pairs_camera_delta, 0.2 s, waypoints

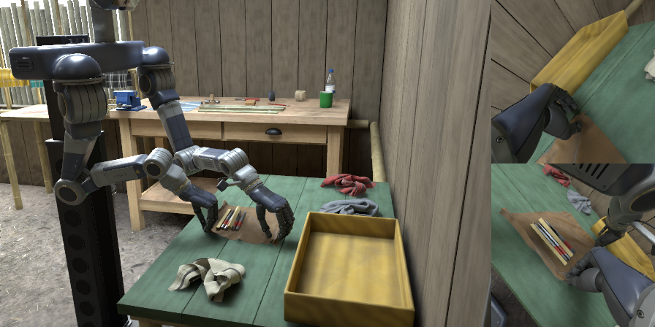R -117 182 1243, 6 95 31, 99 -8 6, 0, tips 13 44 125, 21 53 126, 4 48 126, -13 47 122, -28 49 109. L 83 199 1184, 17 96 20, -80 1 60, 24, tips 15 -27 124, 21 -66 125, 4 -66 125, -13 -67 122, -28 -69 109. Base. Camera 580, -2 -95 -30

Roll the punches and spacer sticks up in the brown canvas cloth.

R: position x=+0 y=+0 z=+0 thumb thumb_x=+5 thumb_y=+29 thumb_z=-13 index index_x=-2 index_y=-20 index_z=-8 middle middle_x=+1 middle_y=-8 middle_z=-4 ring ring_x=+0 ring_y=+0 ring_z=+0 little little_x=+0 little_y=+0 little_z=+0 | L: position x=-1 y=-23 z=+3 grip=-1 thumb thumb_x=+0 thumb_y=+0 thumb_z=+0 index index_x=+0 index_y=+0 index_z=+0 middle middle_x=+0 middle_y=-1 middle_z=+1 ring ring_x=+0 ring_y=+1 ring_z=+0 little little_x=+0 little_y=+0 little_z=+0 | base forward=+0 left=+0 turn_left=+0.0
